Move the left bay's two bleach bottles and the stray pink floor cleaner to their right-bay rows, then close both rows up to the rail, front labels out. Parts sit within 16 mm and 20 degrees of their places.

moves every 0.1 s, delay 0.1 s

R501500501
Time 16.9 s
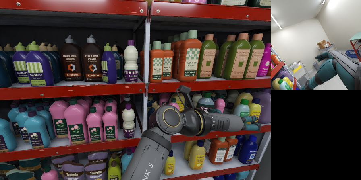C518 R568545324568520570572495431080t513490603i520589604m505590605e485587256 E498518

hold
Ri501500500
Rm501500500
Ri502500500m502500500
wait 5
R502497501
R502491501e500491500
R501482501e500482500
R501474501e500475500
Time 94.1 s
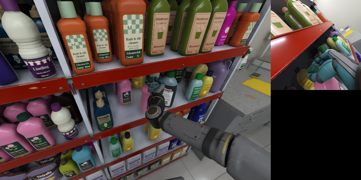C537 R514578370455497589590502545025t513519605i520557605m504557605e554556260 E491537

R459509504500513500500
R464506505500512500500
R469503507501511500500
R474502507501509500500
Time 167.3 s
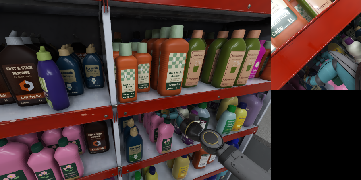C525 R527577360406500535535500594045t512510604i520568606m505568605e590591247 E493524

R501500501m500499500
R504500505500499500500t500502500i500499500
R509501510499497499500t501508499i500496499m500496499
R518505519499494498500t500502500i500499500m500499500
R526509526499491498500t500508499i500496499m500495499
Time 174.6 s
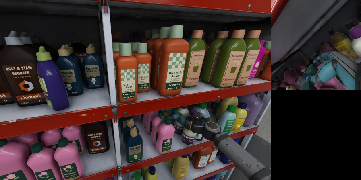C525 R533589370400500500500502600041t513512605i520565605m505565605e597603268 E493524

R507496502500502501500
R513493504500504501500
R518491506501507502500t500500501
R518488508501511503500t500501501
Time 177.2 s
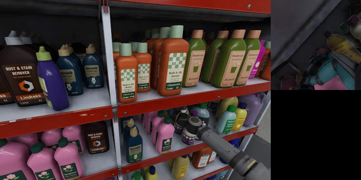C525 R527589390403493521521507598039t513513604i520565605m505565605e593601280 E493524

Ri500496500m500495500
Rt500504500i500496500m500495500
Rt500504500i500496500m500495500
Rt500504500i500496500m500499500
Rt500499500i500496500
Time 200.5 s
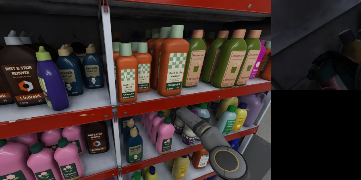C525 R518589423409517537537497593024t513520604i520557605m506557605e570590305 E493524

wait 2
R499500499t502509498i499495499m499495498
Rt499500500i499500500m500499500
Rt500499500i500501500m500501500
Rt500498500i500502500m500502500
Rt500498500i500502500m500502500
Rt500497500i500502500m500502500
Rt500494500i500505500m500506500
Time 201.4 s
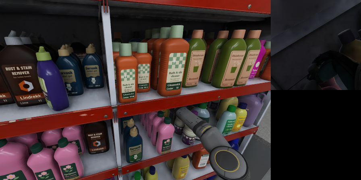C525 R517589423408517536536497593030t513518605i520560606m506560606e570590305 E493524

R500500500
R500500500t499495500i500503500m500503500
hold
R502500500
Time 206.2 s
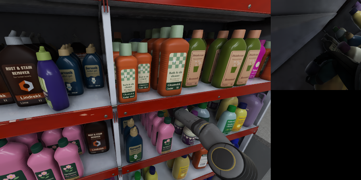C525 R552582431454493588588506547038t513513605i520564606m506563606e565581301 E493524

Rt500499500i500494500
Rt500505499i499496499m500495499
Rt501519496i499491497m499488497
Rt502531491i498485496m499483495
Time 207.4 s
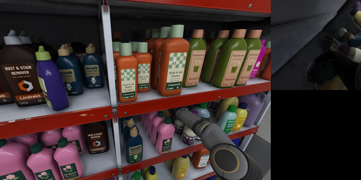C525 R551581428451493587587506549031t510516604i519558605m505561605e566579298 E493524

R492496476500493499500
R492496471500492500500
R492496468501492500500
R493496469501492500500
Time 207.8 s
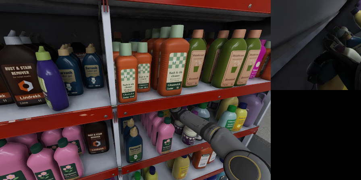C525 R548580418443493582582506557031t510516604i519558605m505561605e571576289 E493524

R493497472501493500500t507533488
R495498477500494500500e509497480
R496498481500496500500e506498484
R497498487500497500500e504499489
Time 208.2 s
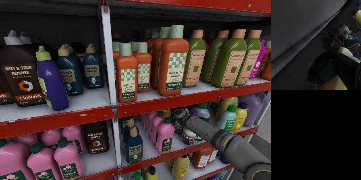C525 R545580409437493578577506563031t511516604i519558605m504561605e574575281 E493524

R498499492e504501494
R499503496e504503498
R499506498e505505501
R500505499e504504501
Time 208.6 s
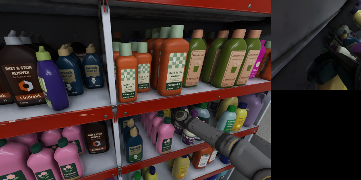C525 R545581407436493577577506564031t512516604i520558605m505561605e576576280 E493524

Re502502501
hold
hold
R499499500
R499497500
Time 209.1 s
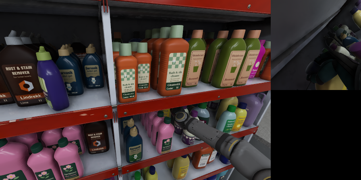C525 R545582407436493577577505564031t513516604i520558605m505561605e576576280 E493524

R498497500
R497497500
R495497499
R494497499
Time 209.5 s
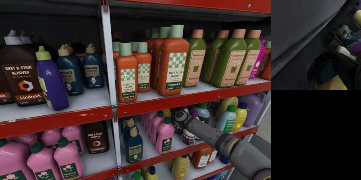C525 R544581407436493577577506564031t511516604i520558605m505561605e575576280 E493524

R495497499
R496498499
R497499499
R498500499
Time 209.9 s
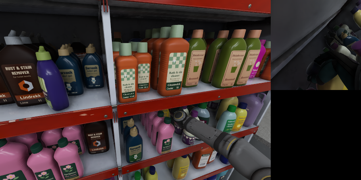C525 R542581407436493577577506564031t511516604i520558605m505561605e575575280 E493524

R499501499
R499502500
R499503500
R499504500
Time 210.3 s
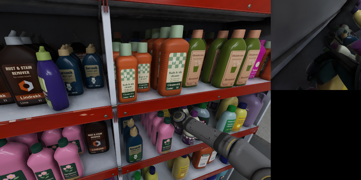C525 R542581407436492577577505564031t512516604i520558605m505561605e575575280 E493524

hold
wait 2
R501502502
R502501503
R503500504
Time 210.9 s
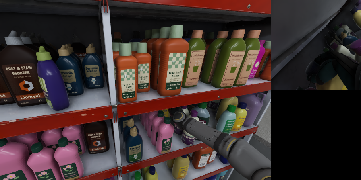C525 R543581407436492577577505564031t513516604i520558605m505561605e575576281 E493524

R503498504
R502497503
R502495502500500500500
R501494500
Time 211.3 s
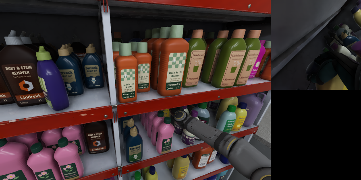C525 R544581408436493577576506564031t512516604i520558605m505561605e575576281 E493524

R501493499t507533488m500483495
R500493499
R500493499
hold
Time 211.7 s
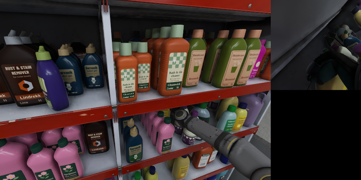C525 R544580408436493577576506564031t512516604i520558605m505561606e575575280 E493524

hold
hold
R500497500
hold
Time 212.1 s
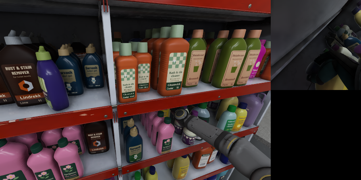C525 R544579408436493577576506564031t512516604i520558605m505560606e575575280 E493524

hold
hold
hold
hold
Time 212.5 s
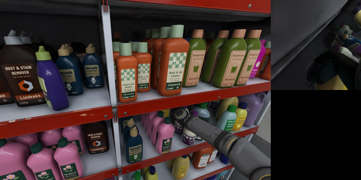C525 R544579408436493577576506564031t512516604i520558605m505561606e575575280 E493524

R501497498
hold
R500497498
hold
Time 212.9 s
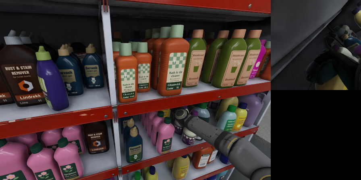C525 R544579408436493577576506564031t512516604i520558605m505560606e575575280 E493524

hold
hold
hold
R500498498
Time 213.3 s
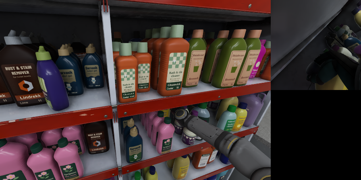C525 R544579408436493577576506564031t512516604i520558605m505561606e575575280 E493524

R500499497
R500500496
R500501496
R500502497
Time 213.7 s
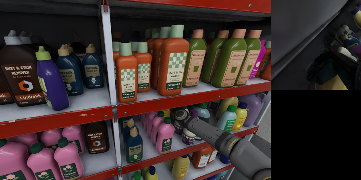C525 R544580407436493577576506564031t512516604i520558605m505560606e575575279 E493524

R500503498
R499503499
R499503500
R499502500
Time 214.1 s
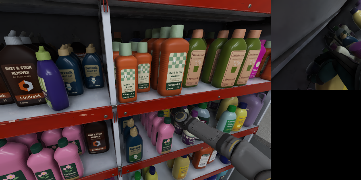C525 R544581406436493577577506564031t513516604i520558605m505560606e576576279 E493524

R500503499
Rt504533488m499483494
hold
hold
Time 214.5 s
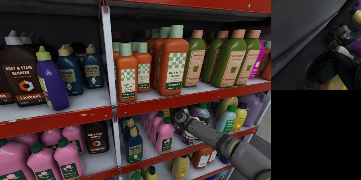C525 R544582406436492577577505564031t514516604i520558605m505561606e576576280 E493524

R501502503
R501502504
R502502506
R502503505t501526493i498488497m500487496
R501503504t500509499i499496499m500496499
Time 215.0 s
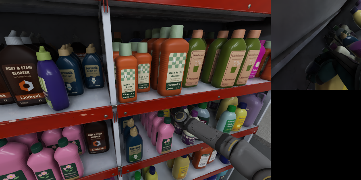C525 R544582408436493577577505564031t515516604i520558605m505560606e577577281 E493524

Rt499500500i500501500m500501500
Rt499499500
Rt499499500i500501500m500502500
Rt499498500i500501500m500502500
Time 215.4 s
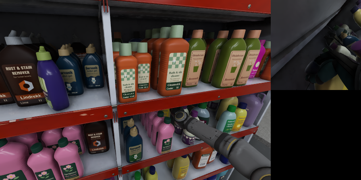C525 R545582409436492577577506564036t515513605i520561605m505563606e577577282 E493524

Rt499495500i500505500m500505500
Rt498491499i500512499m500510499
Ri500515499m500512499
Rt499495500i500509500m500507500
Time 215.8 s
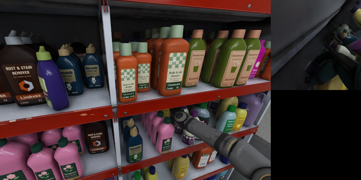C525 R545583408436493577576506564053t513506604i520572605m505572605e577577282 E493524

Ri500503500m500502500
Ri500499500
R501500499
R503498496501501499500
R505497492503502498500
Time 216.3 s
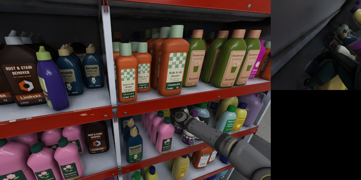C525 R545583408436493577577505564058t513504605i520574605m505575605e577577281 E493524

R506495484505504496500e502497486
R506496476507504496500e505498480
R502501469508502496500
R499506464508498497500
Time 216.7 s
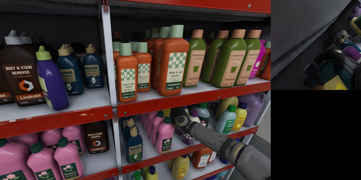C525 R547582400439490579580496561058t513504605i520574605m505574605e579577274 E493524

R500505458505494499500
R503501452501491501500
R509495446497489501500
R514491443494488500500
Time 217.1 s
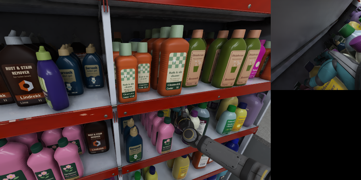C525 R548582383433488573574495567058t513504605i520574605m505574605e586582258 E493524

R521488443493488499500
R525488445493488498500
R527489450494488497500
R526490458495489496500
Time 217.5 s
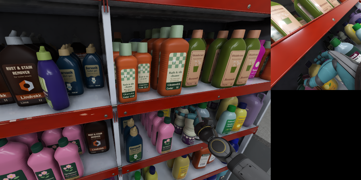C525 R556579362423495564564500577058t513504605i520574605m505574605e586592235 E493524

R521492470497492497500
R514495481498495498500
R507498491499497499500
hold
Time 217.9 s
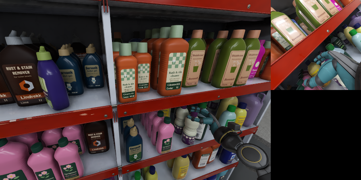C525 R562577353419500558558500581058t513504605i520574605m505574605e586599229 E493524

hold
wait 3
R499500503
R499500504
hold
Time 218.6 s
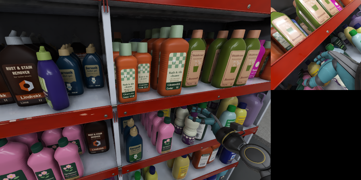C525 R562577353418500557557500582058t513504605i520574605m505574605e586599229 E493524

hold
hold
B500499501
B500491503
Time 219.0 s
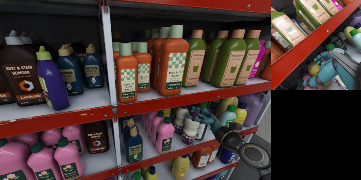C525 R562577353418500557557500582058t513504605i520574605m505574605e586599229 E493524

B499479508
R504501502 B498466512
B498455516
B498446520
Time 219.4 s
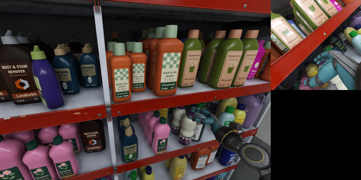C525 R562577354418500557557500582058t513504605i520574605m505574605e587599230 E493524

B498441522
B497438523
B497438523
B498442521
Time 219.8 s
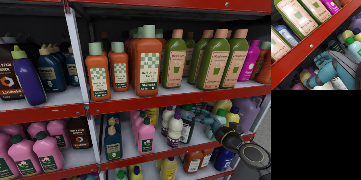C525 R561577354418500557557500582058t513504605i520574605m505574605e586599230 E493524

B498449519
B498458516
B498469512
B499481507
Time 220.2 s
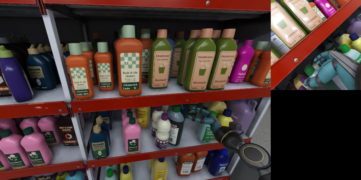C525 R561577353418499557557500582058t513504605i520574605m505574605e585599229 E493524

hold
hold
hold
hold
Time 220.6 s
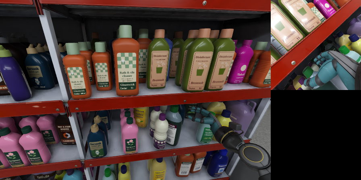C525 R562577353418500557557500582058t513504605i520574605m505574605e587599229 E493524

hold
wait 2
E495501
E474506
E445512
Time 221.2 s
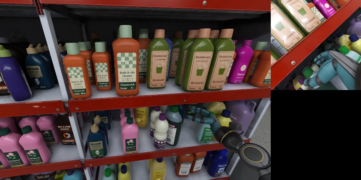C525 R560577354417500556556500583058t513504605i520574605m505574605e586599230 E492524

E421518
E416519
E433515
hold
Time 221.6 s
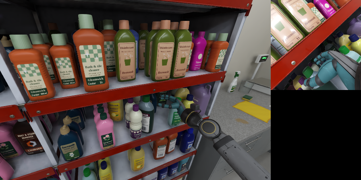C529 R518575367404500528528500596058t513504605i520574605m505574605e581597257 E474528

hold
hold
hold
hold
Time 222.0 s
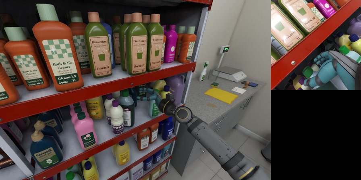C530 R505575368402500519519500598058t513504605i520574605m505574605e578597265 E469529

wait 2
R499502506t500504500i500494501m500495500
R497504512500499500500
R495507523t500504500i500495500m500495500
R493509533500498501500t499504500
